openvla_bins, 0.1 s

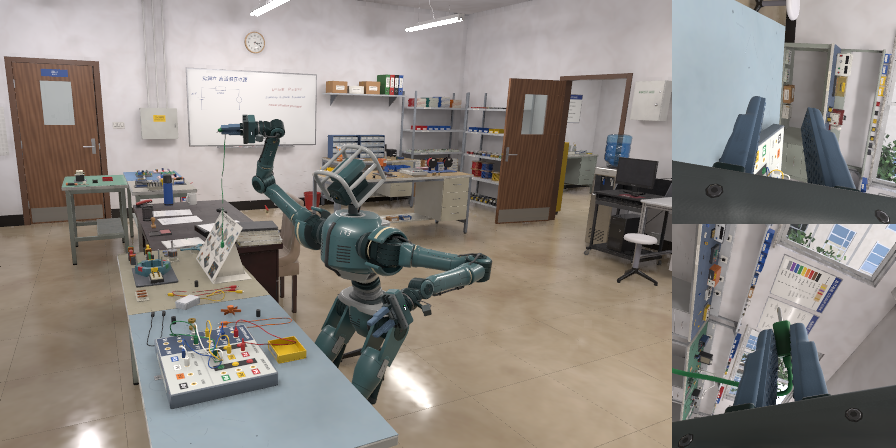R -442 -373 1979, -97 6 -22, 13 -66 -74, 12. L 111 294 1420, -71 47 -52, -41 -88 -24, 30. Base. Camera 846, 2 -97 -23

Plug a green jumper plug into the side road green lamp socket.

128 128 128 128 128 128 0 128 128 128 128 128 128 69 128 128 128
